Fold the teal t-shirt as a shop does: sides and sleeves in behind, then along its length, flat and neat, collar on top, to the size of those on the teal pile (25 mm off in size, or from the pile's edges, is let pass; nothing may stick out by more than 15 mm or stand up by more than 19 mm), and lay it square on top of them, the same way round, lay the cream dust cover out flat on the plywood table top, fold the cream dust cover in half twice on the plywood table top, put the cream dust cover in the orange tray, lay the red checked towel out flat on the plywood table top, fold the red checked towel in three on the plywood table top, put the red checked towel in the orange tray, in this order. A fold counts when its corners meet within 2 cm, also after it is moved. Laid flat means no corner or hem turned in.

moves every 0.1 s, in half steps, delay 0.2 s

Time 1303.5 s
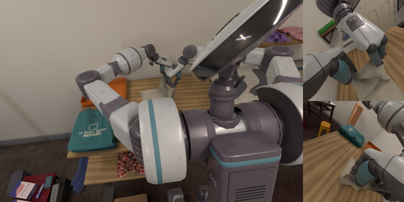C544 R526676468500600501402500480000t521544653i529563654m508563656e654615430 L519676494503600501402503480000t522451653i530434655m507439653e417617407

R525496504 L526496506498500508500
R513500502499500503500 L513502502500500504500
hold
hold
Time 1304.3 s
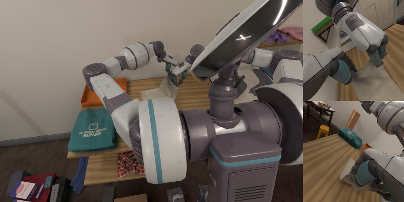C544 R532676469495600500402495480000t521544653i529563654m508563656e660616426 L525675495497600500402497480000t522451653i530434655m507439653e423613412

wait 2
L500504500
R500502500 L501508497
R503504501 L501516497
R503504501 L499520498498500501500
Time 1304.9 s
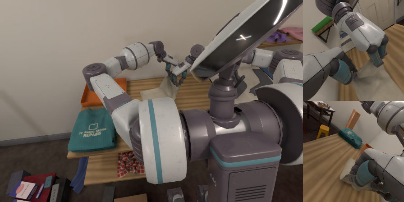C544 R532676469495600500402495480000t521544653i529563654m508563656e660617426 L525675495497600500402497480000t522451653i530434655m507439653e423613412

R503504501 L498526497
R503504501 L500528496
R503504501497500499500 L500528496
R502504499 L500524496
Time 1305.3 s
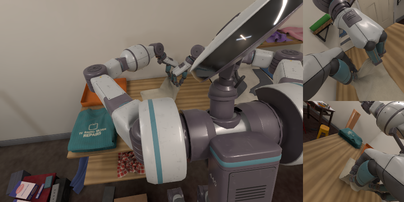C544 R533677469495600499402495480000t521544653i529563654m508563656e660617426 L525680494496600499402496480000t522451653i530434655m507439653e423616412

R502502499 L499518498
R502502499 L499514498e500500500
hold
hold
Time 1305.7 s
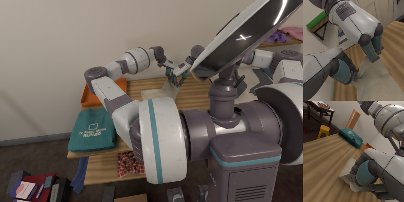C544 R533677469495600498402495480000t521544653i529563654m508563656e660617426 L525684494496600499402496480000t522451653i530434655m507439653e423618411

hold
R493500499502500499500 L493498499501500497500
R483500498503500496500 L483496498500500496500
R470500496502500492500 L471492498501500493500
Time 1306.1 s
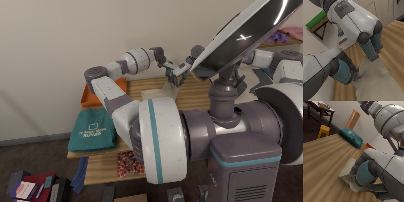C544 R533677469495600499402495480000t521544653i529563654m508563656e660617426 L525684493497600499402497480000t522451653i530434655m507439653e423617411

R460500495501500490500 L463490496501500490500
R453502494503500489500e452478529 L454492496502500487500
R450504493504500486500 L449496494504500486500
R449504494504500486500 L449500494504500486500
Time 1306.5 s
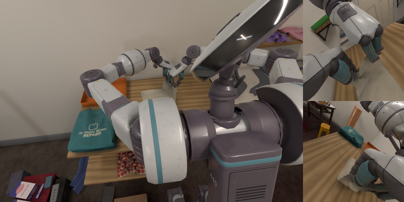C544 R526678468501600500402501480000t521544653i529563654m508563656e652615430 L518683493503600500402503480000t522451653i530434655m507439653e416620406

R449510494502500487500 L450506493502500487500e463518463
R449514494503500489500 L451512495502500487500e467520466
R452520492503500489500 L452518497502500487500e471524464
R454524491503500489500 L453524494502500487500e473530465
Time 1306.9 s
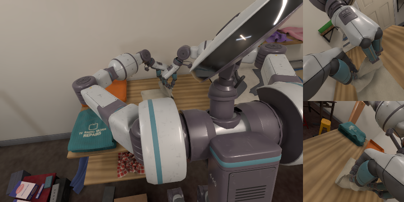C544 R516679467511599502403511480000t521544653i529563654m508563656e640612436 L508684492513599503403513480000t522451653i530434655m507439653e409624399

R453524494503500489500 L453526494502500487500e476530465
R455532493503498489500 L458530494502500487500e480532468
R456530495504500491500 L461528496502500487500e483528470
R460532495503500489500 L463530496503500489500e487528473
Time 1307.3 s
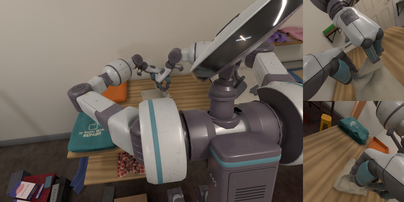C544 R507685466519598504404519480000t521544653i529563654m508563656e629612440 L499689491522598504404522480000t522451653i530434655m507439653e404630392

R462536494503500489500 L465534495501500490500e490528474
R463536496503500489500 L466534496501500490500e492528477
R465540495504500491500 L469536497501500490500e494530478
R468542495504500491500 L470536496503500489500e494530478
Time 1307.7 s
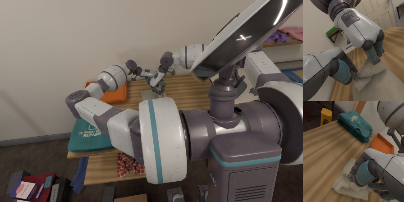C544 R499692464526596505406527480000t521544653i529563654m508563656e617612443 L492695490529596506406530481000t522451653i530434655m507439653e402635386

R468540495501500490500 L471532498503500489500
R469544494503500489500e443508505 L472536495503500489500
R472544495503500489500e445508504 L473536497503500489500
R476540495503500489500e453508501 L475536496501500490500
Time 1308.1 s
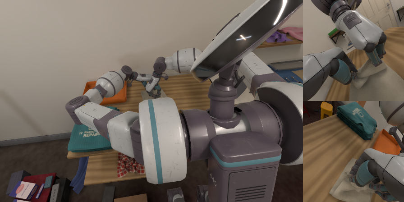C544 R493700464533594507408534481000t521544653i529563654m508563656e606614444 L487702489536593507409537481000t522451653i530434655m507439653e401642382

R480536497502500492500e459512500 L480530497501500490500
R485528497502498495500 L487524498
R492520498 L493516499500498496500
R496510497501500497500 L497508499
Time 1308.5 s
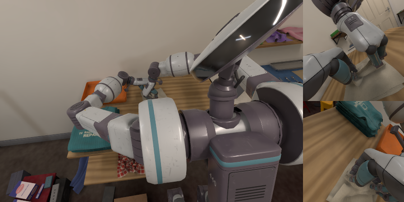C544 R488708463539592508410540481000t521544653i529563654m508563656e597616444 L482708488542590508412543482000t522451653i530434655m507439653e402647380

hold
hold
hold
R497504502 L496504500
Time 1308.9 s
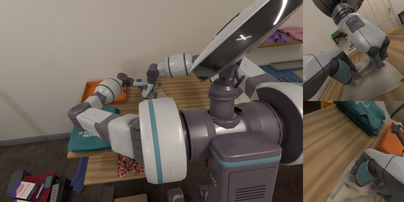C544 R488709463540591509411541481000t521544653i529563654m508563656e596617444 L482709488543590508412544481000t522451653i530434655m507439653e402648379

R494508501 L491506500503502501500
R492510498 L488508500
R492508498 L490506499
R495506498501500502500 L493504499
hold
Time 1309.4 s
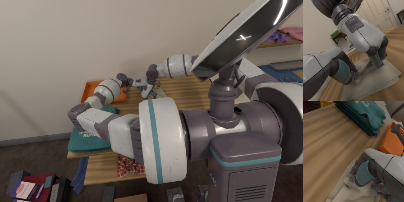C544 R487711463540591508411541481000t521544653i529563654m508563656e594618444 L480710488543590509412544482000t522451653i530434655m507439653e402648379

L500500500
hold
hold
Lt502476489i499517492m500502497
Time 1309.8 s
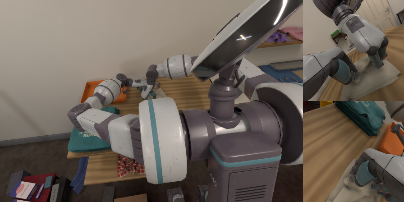C544 R486711463539592509410540481000t521544653i529563654m508563656e594619444 L480711488543590509412544482000t522451653i530434655m507439653e402648379

Lt500498497i499498497m499488500
Lt499514500i499484499m499481501
Lt499518502i499483500m500481502
Lt499518503i500485501m500487502
Lt500508501i500495501m500495501
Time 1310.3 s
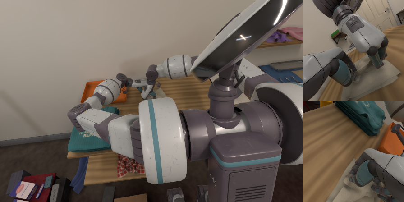C544 R486711462539592509410540481000t521544653i529563654m508563656e594619444 L480711488543590509412544482019t522460652i530421654m506422654e402648379

Lt500502500
Li500501500
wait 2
L500498500
hold
L500496500
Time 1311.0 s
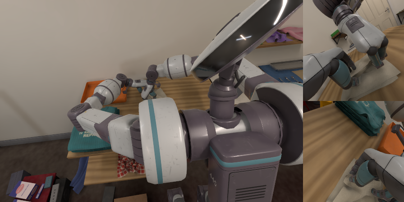C544 R486711462539592509410540481000t521544653i529563654m508563656e594619444 L480711488543590509412544482031t521468653i530417655m506417655e402648379

hold
L500496500
hold
L498498501
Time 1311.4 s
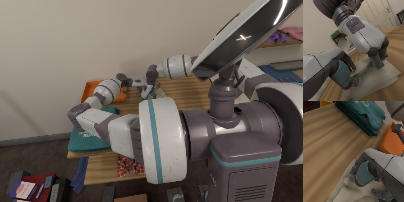C544 R486711462539592509410540481000t521544653i529563654m508563656e594619444 L480710488543590509412544482031t521468653i530417655m506417655e401648379

L498500501498498501500
hold
hold
L499500498
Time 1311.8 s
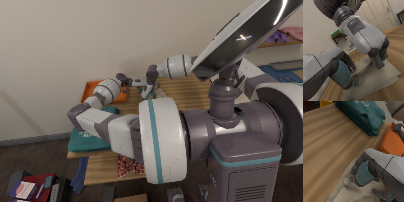C544 R486711462539592509410540481000t521544653i529563654m508563656e594619444 L480710488543590509412543481031t521468653i530417655m506417655e401648379

hold
L500498500
L500494500
L498490501
L494482501
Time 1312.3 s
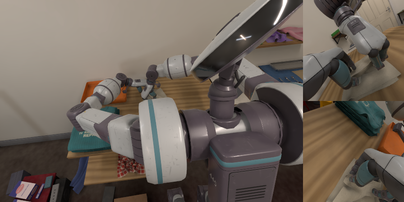C544 R486711462539592509410540481000t521544653i529563654m508563656e594619444 L480709488542590509412543481031t521468653i530417655m506417655e401648379

L492476502499500503500
L489468504e491474508
L489466504500502504500e490472506
L489464504498500505500
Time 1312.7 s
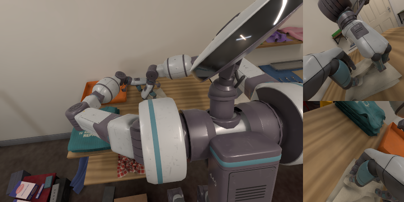C544 R486711462539592509410540481000t521544653i529563654m508563656e594619444 L478705489541591509411542481031t521468653i530417655m506417655e400645379

L490466503498500505500
L489466504
L490472503499500503500
L492478502499500503500
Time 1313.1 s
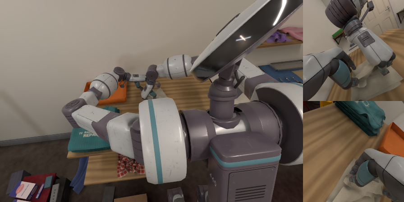C544 R486711462539592509410540481000t521544653i529563654m508563656e594619444 L476698489538592508410539481031t521468653i530417655m506417655e398640379

L497486502
L498492501
hold
hold
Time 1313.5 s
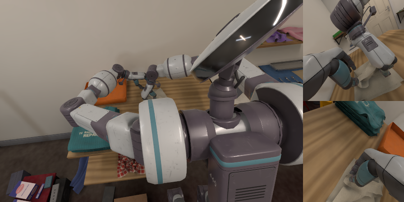C544 R486711462539592509410540481000t521544653i529563654m508563656e594619444 L474694490537592508409538481031t521468653i530417655m506417655e397638379

hold
R495498498
R489498497
R486498496499500498500
R486500496
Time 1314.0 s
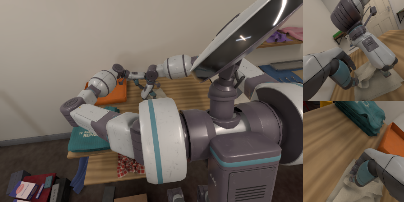C544 R485711462539592509410540481000t521544653i529563654m508563656e594619444 L474694490537592508410538481031t521468653i530417655m506417655e397638379

R486500496
R486500496
hold
hold
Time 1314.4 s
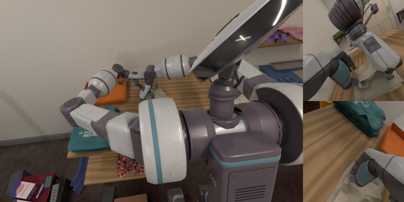C544 R483711461540591508411541481000t521544653i529563654m508563656e591619444 L474694490537592508410538481031t521468653i530417655m506417655e397638379

R500500500
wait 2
Rt504528489i500487494m499494495
Rt502505497i501507499m498510498
Rt501489500i501517500m498517500
Rt500484500i501521500m499516499
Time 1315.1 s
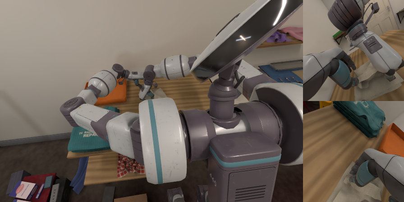C544 R482711461540591508411541481000t521544653i529564654m507564655e590619444 L474694490537592508410538481031t521468653i530417655m506417655e397638379

Rt500483501i500517501m499516500
Rt500493501i500507501m500508500
hold
Ri500499500
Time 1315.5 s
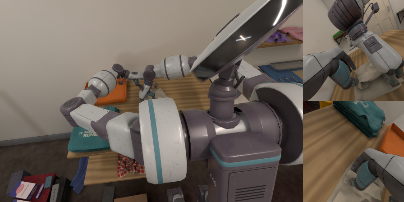C544 R482711461540591508411541481033t521531653i530586654m506584654e590619444 L474694490537592508410538481031t521468653i530417655m506417655e397638379

R499498498t500501500
hold
hold
R498498501
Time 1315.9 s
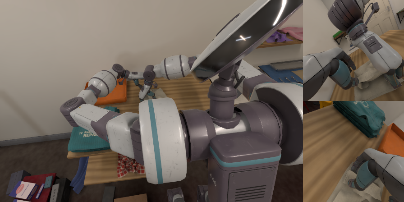C544 R482710461540591508411541481034t522531654i530585655m506586654e590619444 L474694490537592508410538481031t521468653i530417655m506417655e397638379

hold
R498496501
R500498500e498492501
hold
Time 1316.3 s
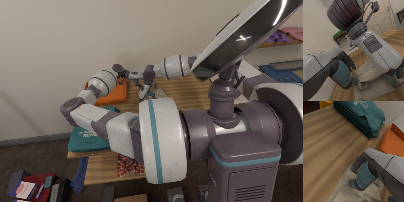C544 R482710461540591508411541481034t522531653i530585655m506586654e590619444 L474694490537592508410538481031t521468653i530417655m506417655e397638379

hold
hold
R497492499499500503500 L501500502499500503500t500503500i500497500m500497500
R496482500498500505500 L500498504498500505500t500504500i500495500m500495500
R493470499499500510500 L502498508498498508500t500504500
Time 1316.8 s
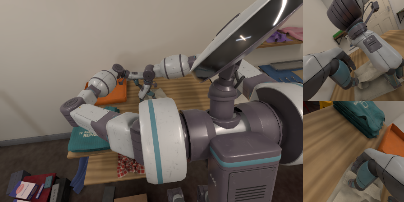C544 R482710461540591508411541481034t522531653i530585655m506586654e590618444 L474694490537592508409538481031t521468653i530417655m506417655e397638379

R491464500498500513500 L502498508499496510500
R493460499495500516500 L507500508498496513500
R494462501495500519500 L506498510497496515500
R498474501497500523500e546508500 L510496513495494519500e506466522
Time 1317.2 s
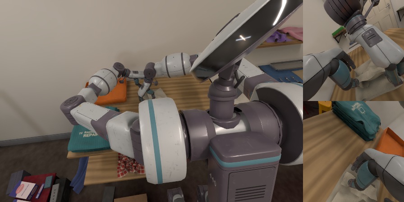C544 R480704461533594507408534481034t522531653i530585655m506586654e594617444 L475694491532595507408532479040t521472653i530412655m506412655e398636381

R505484502496502525500e555516496 L510498513492492523500
R509490500493504529500e564528492 L513498511491490525500
R512492500494504531500 L515502510490490526500
R512494500494502531500 L516502512491490528500
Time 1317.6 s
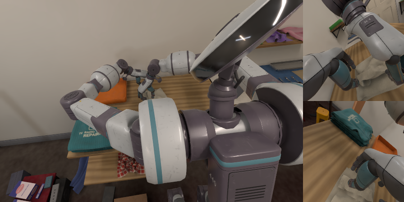C544 R479699461518598504404518481034t522531653i530585655m506586654e605620443 L475694493518598504405518474040t521472653i530412655m506412655e399629386

R513496499494502531500 L516504512489488529500
R516496500493504532500 L518502511489488529500
R521496500494504531500 L520504512491490528500
R523498501494502531500 L521506513491490528500
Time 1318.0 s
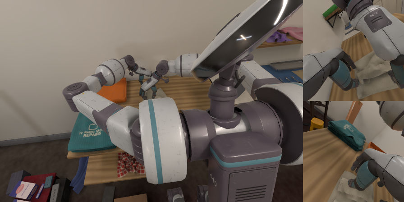C544 R481697461496600500402496482034t522531653i530585655m506586654e618630440 L478695495498600497406497465040t521472653i530412655m506412655e404622394

R525500500494502531500 L522506511490488526500
R525502500495504528500 L520504512491490525500e541470544
R525502500496504525500 L517506509492492523500e537472537
R519500501497502520500 L514504508494494517500
